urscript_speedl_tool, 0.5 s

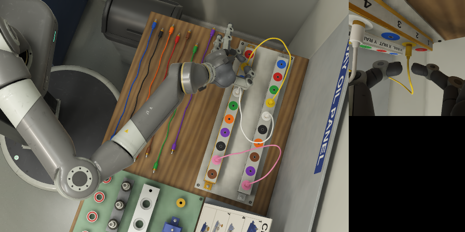R 230 1335 481, 73 58 37, -46 2 89, 15, tips 0 -20 158, 30 125 157, 0 18 160, -30 125 157. Base. Camera 1408, 0 97 23, 100 0 0

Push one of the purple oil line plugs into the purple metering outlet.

speedl(in_tool([-0.061, -0.067, -0.118, 0.25, 0.41, -0.37]), a=5)
rq_move(231)
set_thumb([0.000, 0.000, 0.000])
set_index([0.000, 0.000, 0.000])
set_middle([0.000, 0.000, 0.000])
set_ring([0.000, 0.000, 0.000])
set_base([0.000, 0.000, 0.000])
